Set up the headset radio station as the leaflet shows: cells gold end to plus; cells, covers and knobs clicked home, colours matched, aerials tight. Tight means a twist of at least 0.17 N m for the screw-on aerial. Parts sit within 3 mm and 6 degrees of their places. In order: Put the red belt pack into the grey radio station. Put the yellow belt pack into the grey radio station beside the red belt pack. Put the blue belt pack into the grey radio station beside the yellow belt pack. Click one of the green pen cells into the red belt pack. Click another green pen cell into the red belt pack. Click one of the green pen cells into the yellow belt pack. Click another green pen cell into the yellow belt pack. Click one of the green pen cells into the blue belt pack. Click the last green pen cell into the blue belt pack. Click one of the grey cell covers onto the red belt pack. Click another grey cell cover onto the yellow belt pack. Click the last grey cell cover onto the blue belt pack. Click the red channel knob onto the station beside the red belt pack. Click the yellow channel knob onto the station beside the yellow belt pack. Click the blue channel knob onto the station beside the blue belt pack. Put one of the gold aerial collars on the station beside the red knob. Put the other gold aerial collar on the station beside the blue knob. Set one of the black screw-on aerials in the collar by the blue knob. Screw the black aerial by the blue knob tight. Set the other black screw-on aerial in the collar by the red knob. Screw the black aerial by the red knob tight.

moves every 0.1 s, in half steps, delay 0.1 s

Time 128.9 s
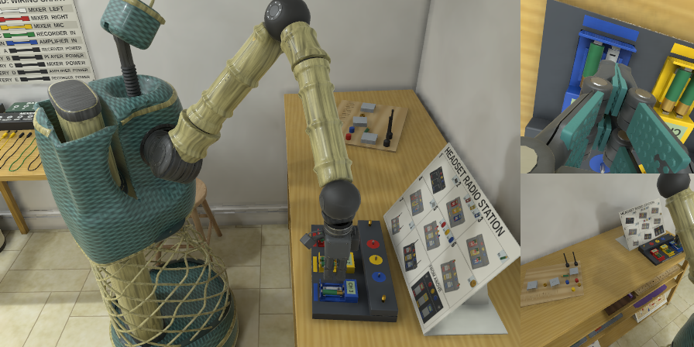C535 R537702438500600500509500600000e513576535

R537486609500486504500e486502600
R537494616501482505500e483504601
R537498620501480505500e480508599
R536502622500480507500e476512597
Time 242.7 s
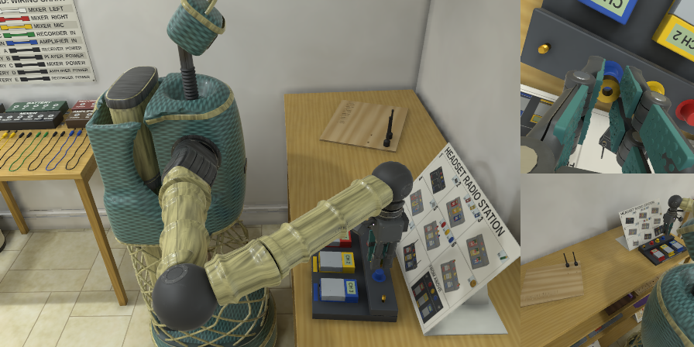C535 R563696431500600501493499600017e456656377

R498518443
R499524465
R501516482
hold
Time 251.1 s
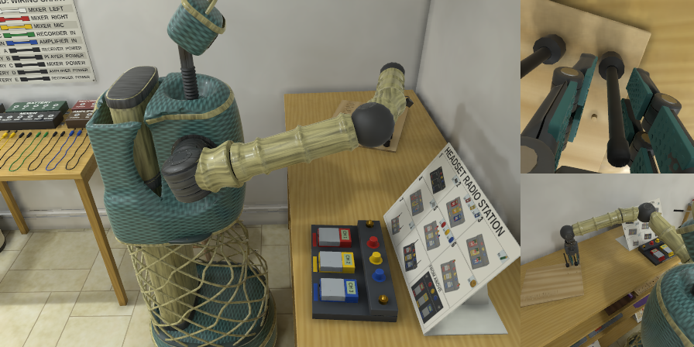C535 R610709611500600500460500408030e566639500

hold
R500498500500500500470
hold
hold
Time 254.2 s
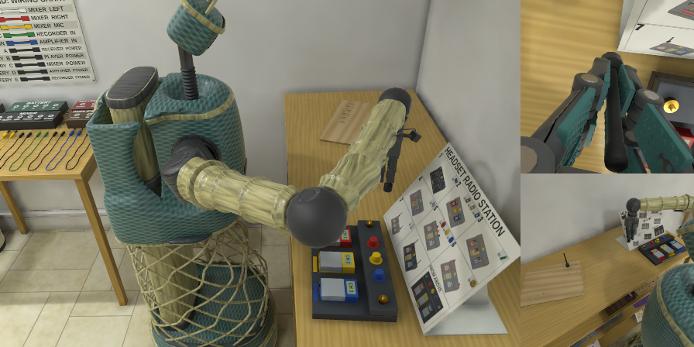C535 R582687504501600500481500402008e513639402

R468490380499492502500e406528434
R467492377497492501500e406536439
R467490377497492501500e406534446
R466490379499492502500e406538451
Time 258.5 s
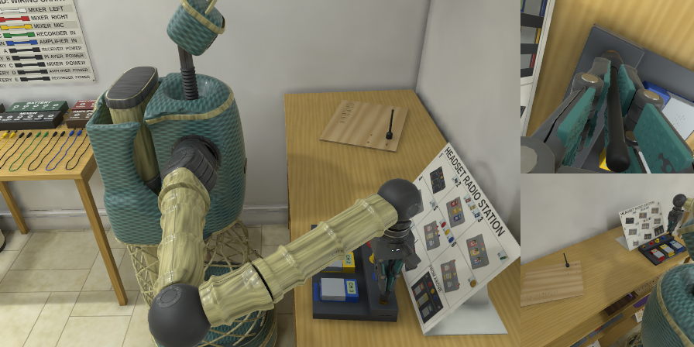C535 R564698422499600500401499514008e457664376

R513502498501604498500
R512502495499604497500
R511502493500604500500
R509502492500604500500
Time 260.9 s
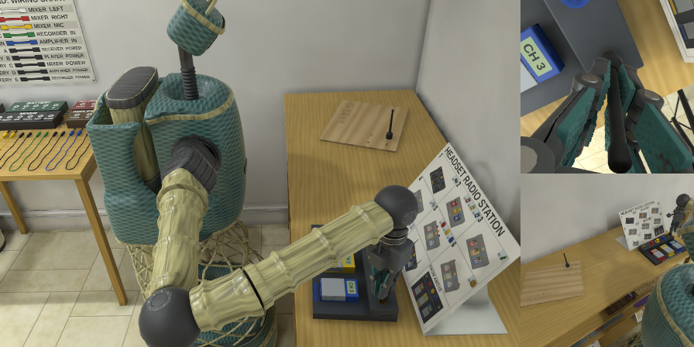C535 R561698417501600500569499427009e451666375

R510502494499402502500
R511500497500398500500
R512498500500398500500e507502500
R511498502500398500500e513504501
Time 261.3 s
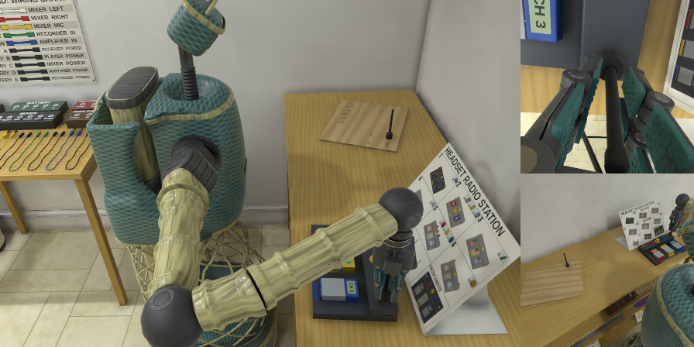C535 R563698416501600500600499492022e453665375

R511500504500398500500
R509498508498398499500
R508496509498398499500
R508498509500398500500
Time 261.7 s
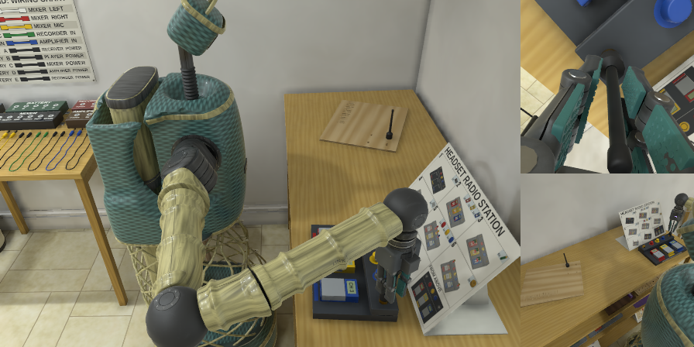C535 R565698416501600500577499563022e455665376

R507500511500398500500
R505500512500396500500
R502498513500394500500
R499498513500394500500
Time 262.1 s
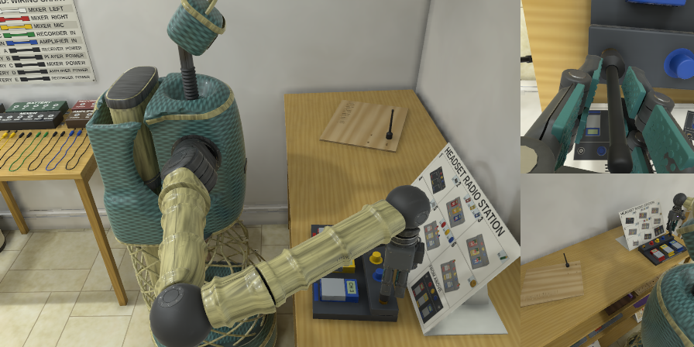C535 R567698418500600501511499599022e457663376

R496500514498394499500e504504500
R495500513498394499500e504508500
R493500512499396502500
R491498511499396502500
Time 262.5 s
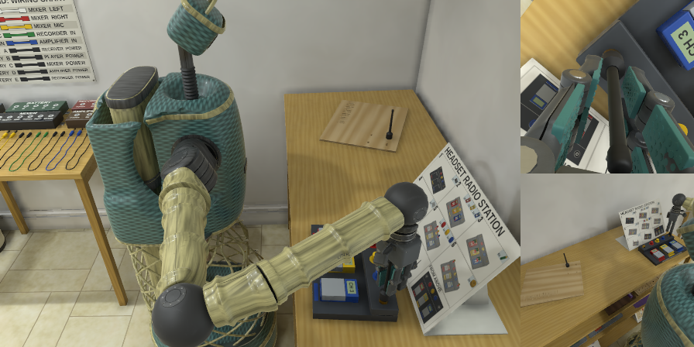C535 R566698421500600501436499577022e458664376

R491498508500398500500
R490498506500398500500
R489500503500398500500
R487500502500398500500
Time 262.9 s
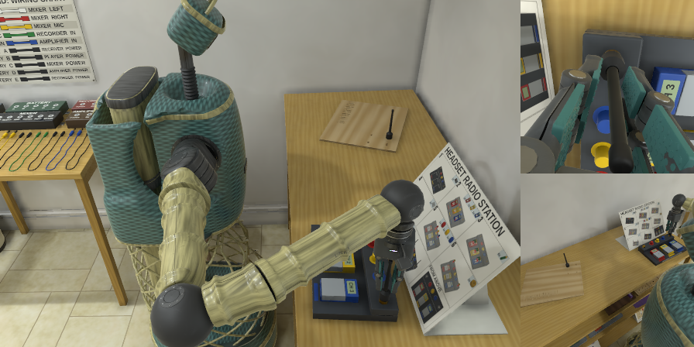C535 R564698422499600500401499511022e456664376

R487498499500398500500
R489498496500400500500
R491500495500398500500
R492500493499398502500
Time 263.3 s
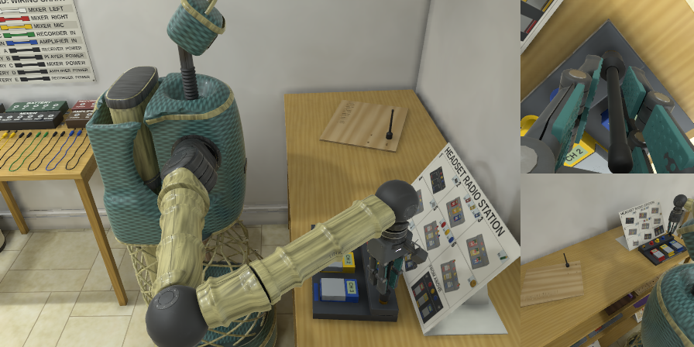C535 R562698422500600500421500439022e454665376

R492498493499402502500e492508498
R495498493500402500500e494510499
R496500491500402500500e494510499
R499498490500408500478
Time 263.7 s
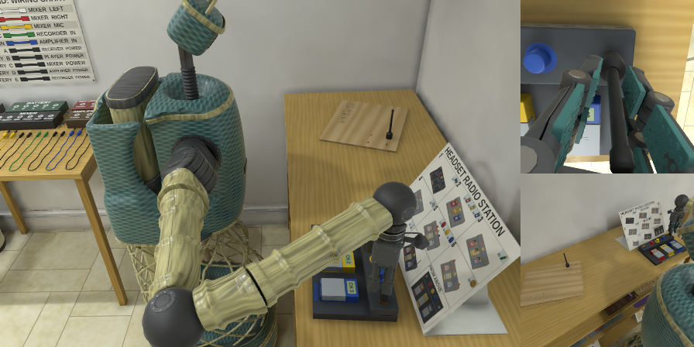C535 R560698420500600500484500401022e452667375

R499500495500444500500
R500498500498480499500
hold
hold
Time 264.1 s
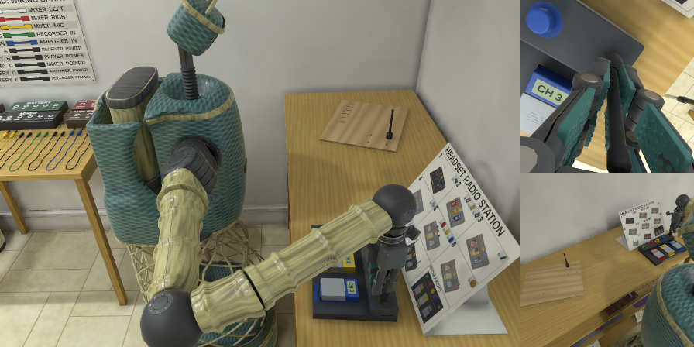C535 R560698418500600499518499402009e452667375

hold
R500500507500542500500
R500500512500582500500
R502500513500596500500
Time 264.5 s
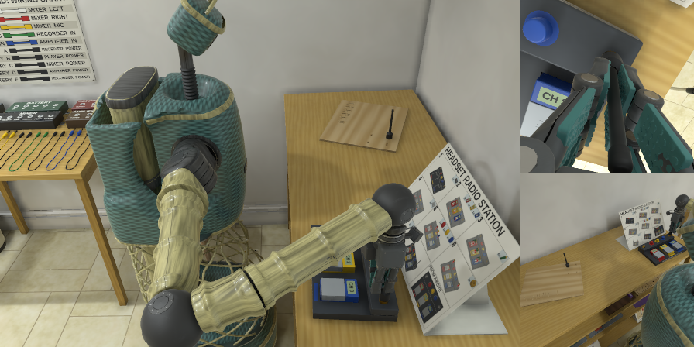C535 R560698419500600499488499401009e452667375

R505500512503598499500
R506500513501598498500
R507500511500600500500
R510500510500600500500
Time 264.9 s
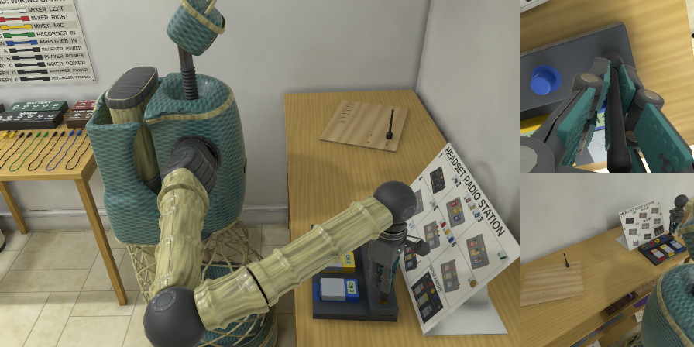C535 R561698422499600499424499435009e454665376

R511500509501602498500
R513500505501602498500
R512500503501600498500e509502501
R513500501501602498500
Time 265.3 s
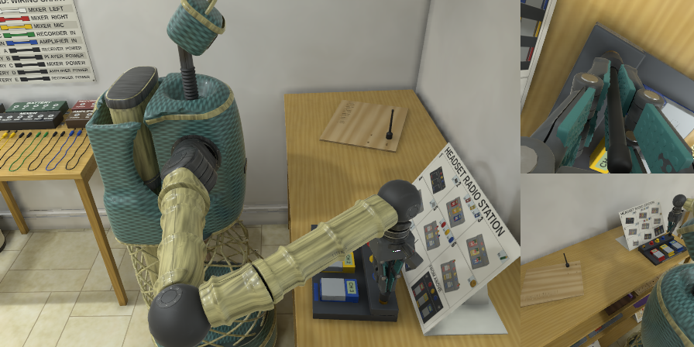C535 R564698422499600500400499505009e456664376

R513500498501604498500
R512500495501604498500
R510500494501604498500
R509500492498606499500
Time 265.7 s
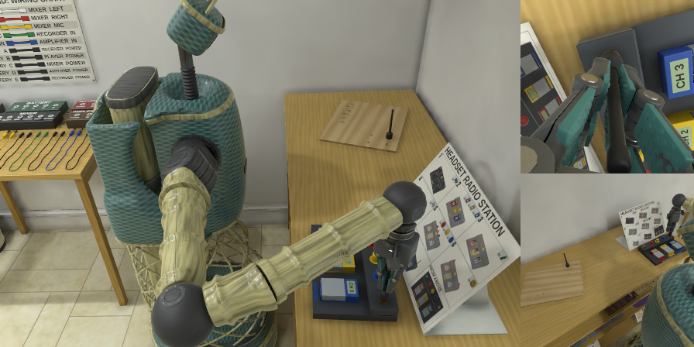C535 R566698421499600501433499574009e457664376

R508500491498608499500
R506500490498606499500e498506499
R503500488501606498500
R500500488501604498500
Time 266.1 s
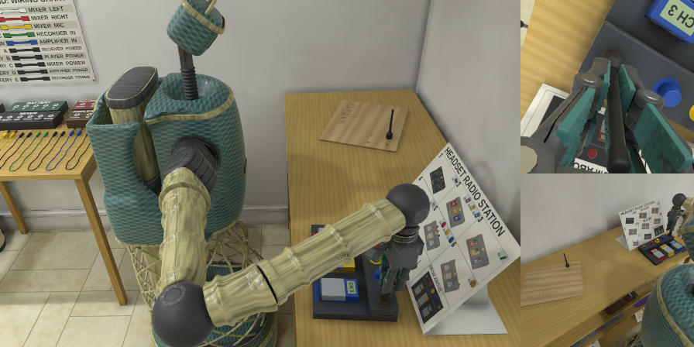C535 R567698419500600501507499600009e457664376

R499500490498602499500
R496500491498602499500
R493500492498604499500
R492500493500604500500
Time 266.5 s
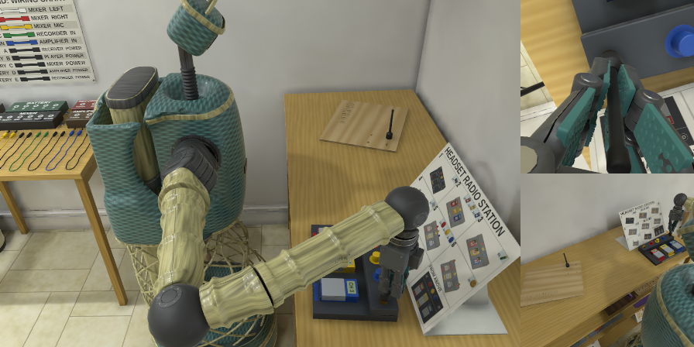C535 R566698417501600500574499567009e455664376

R491500495500602500500
R490500497500600500500
R489500498500602500500
R488500500500602500500e492512498
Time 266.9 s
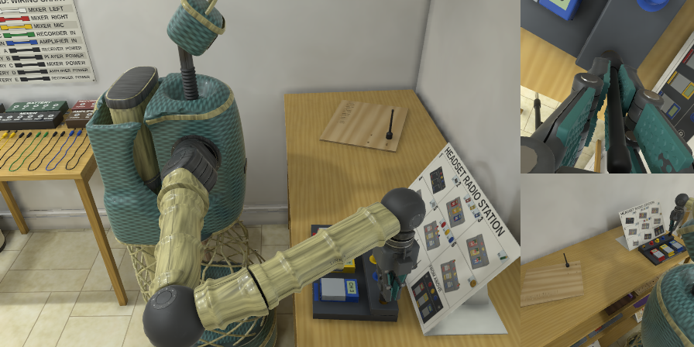C535 R563698416500600500600500497009e453665375

R489500503500602500500
R490500506500600500500
R492498507498590499500
R495498504500554500500
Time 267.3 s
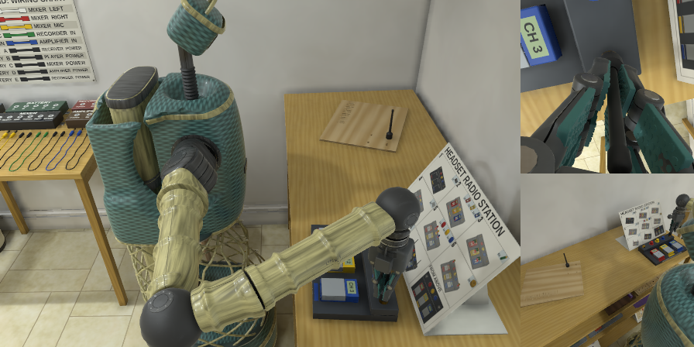C535 R561698417500600499573499432009e452666375

hold
R499498502500502500500
hold
R500498500500490500513
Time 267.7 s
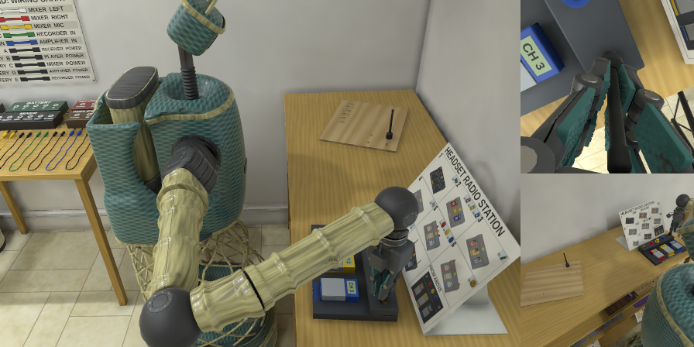C535 R561698417500600500567500426009e451666375

R504498498500452500500
R507500495498416499500
R511500497498400499500
R511498497500400500500
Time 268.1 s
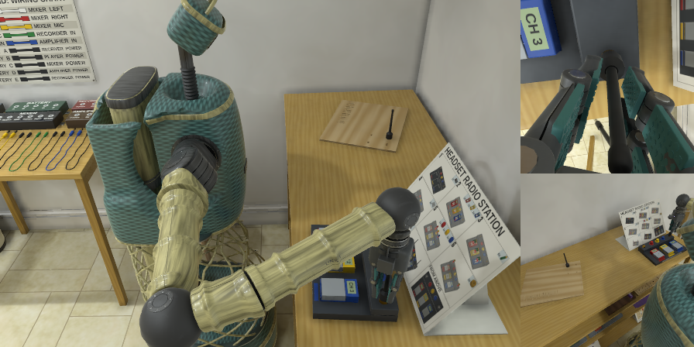C535 R562699416501600500595499469022e452666375

R512498500499398502500
R512500503499398502500
R513500505500398500500
R509498508500398500500e509500501
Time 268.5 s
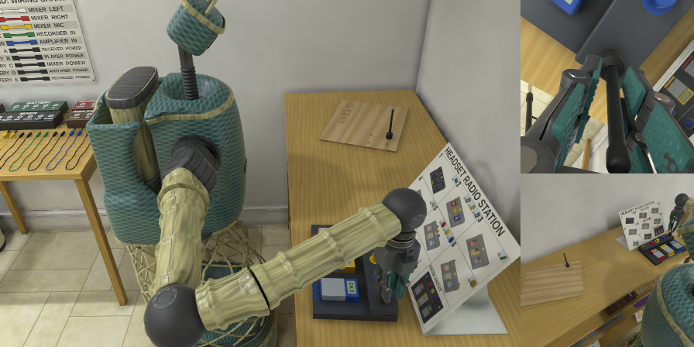C535 R565699416500600500590499543022e454664376

R507498508498398499500e509502501
R508500509500398500500e509500501
R507498511500398500500e511496502
R504498514500396500500e509502501
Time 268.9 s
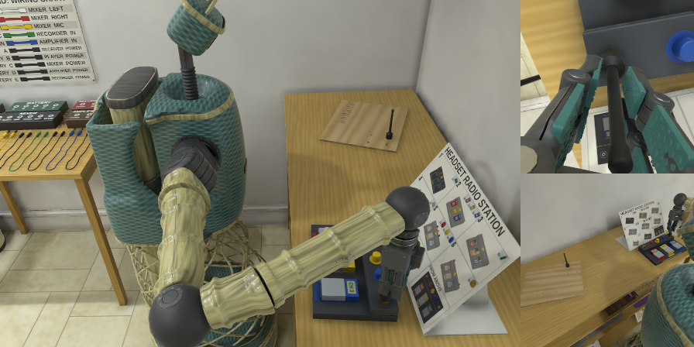C535 R567699418500600501535499594022e456664376

R501498514500394500500e504498500
R499500513500394500500e506498501
R496498514498394499500
R492500514498394499500
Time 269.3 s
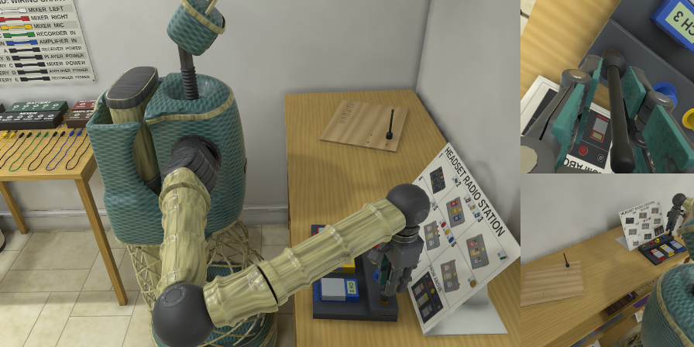C535 R567698420500600501457499590022e457664376

R491498511500394500500
R492498509499394502500
R492500507499396502500
R488500505500396500500
